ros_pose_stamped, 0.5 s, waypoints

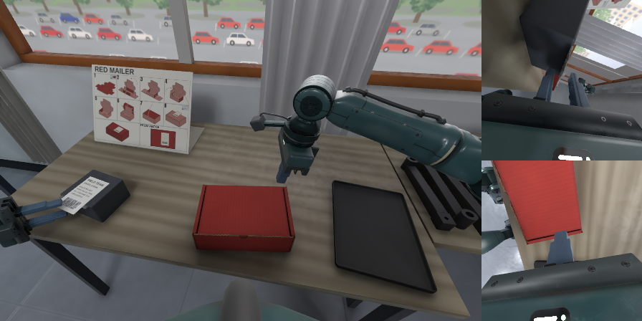R 469 -97 168, 7 13 -99, 100 -2 7, 0. L 444 468 77, 50 -85 -14, 16 -6 98, 26. Base. Head 0 41. Camera 113 0 533, 75 0 -66, 0 -100 0
right_pose: {position: {x: 0.4686, y: -0.0971, z: 0.1685}, orientation: {x: -0.710, y: -0.701, z: -0.071, w: 0.024}}
right_gripper: {position: 0.0000}
left_pose: {position: {x: 0.4435, y: 0.4685, z: 0.0774}, orientation: {x: 0.716, y: 0.238, z: 0.138, w: 0.642}}
left_gripper: {position: 0.0261}
base: {forward: 0.0000, left: 0.0000, turn_left: 0.000}
head: {pan: 0.001, tilt: 0.721}

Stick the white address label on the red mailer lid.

right_pose: {position: {x: 0.4685, y: -0.0960, z: 0.1693}, orientation: {x: -0.710, y: -0.701, z: -0.071, w: 0.024}}
right_gripper: {position: 0.0002}
left_pose: {position: {x: 0.4465, y: 0.4660, z: 0.0773}, orientation: {x: 0.716, y: 0.239, z: 0.139, w: 0.641}}
left_gripper: {position: 0.0001}
base: {forward: 0.0000, left: 0.0003, turn_left: 0.000}
head: {pan: -0.002, tilt: 0.721}
